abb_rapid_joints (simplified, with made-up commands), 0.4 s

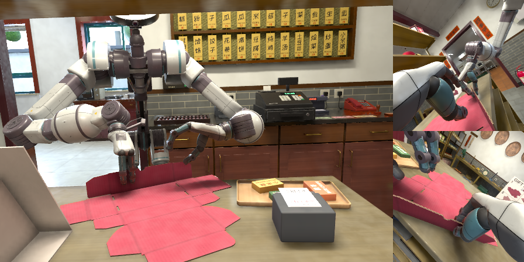R joints 63 39 -62 120 18 -81 62, 658 -61 46, 11 1 -99, 99 9 12, 0, tips 22 46 153, 33 62 154, 5 67 154. L joints 46 43 -28 98 123 -59 -73, 652 119 120, 9 -70 -70, -9 70 -71, 60, tips 22 -17 153, 30 -98 155, 6 -98 154. Torso joints 497. Base. Camera 1620 1 386, -96 18 -19, 19 98 -4
T_ROB_R: MoveAbsJ [63.5,39.1,-61.8,120.2,18.2,-81.3,62.1], v10, fine, tool0;
T_ROB_R: g_MoveTo 0.0;
T_ROB_R: Set_thumb [21.5,46.1,153.1];
T_ROB_R: Set_index [33.3,61.5,154.3];
T_ROB_R: Set_middle [5.4,66.5,153.6];
T_ROB_L: MoveAbsJ [45.6,42.9,-27.6,97.8,123.4,-59.1,-73.1], v10, fine, tool0;
T_ROB_L: g_MoveTo 60.2;
T_ROB_L: Set_thumb [21.5,-17.3,153.4];
T_ROB_L: Set_index [29.7,-97.8,154.7];
T_ROB_L: Set_middle [6.0,-97.9,154.5];
Set_torso [497.0];
Set_base [0.0,0.0,0.0];

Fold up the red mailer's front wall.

T_ROB_R: MoveAbsJ [62.7,38.9,-62.0,119.2,17.6,-80.2,62.2], v30, fine, tool0;
T_ROB_R: Set_thumb [24.5,72.8,142.4];
T_ROB_R: Set_index [28.9,44.3,146.4];
T_ROB_R: Set_middle [5.9,59.5,150.6];
T_ROB_L: MoveAbsJ [45.7,42.8,-27.6,97.5,123.3,-59.1,-73.1], v10, fine, tool0;
T_ROB_L: g_MoveTo 60.5;
T_ROB_L: Set_thumb [21.3,-17.1,153.4];
T_ROB_L: Set_index [29.7,-97.8,154.9];
T_ROB_L: Set_middle [6.0,-98.0,154.5];
Set_base [-0.2,0.0,0.0];
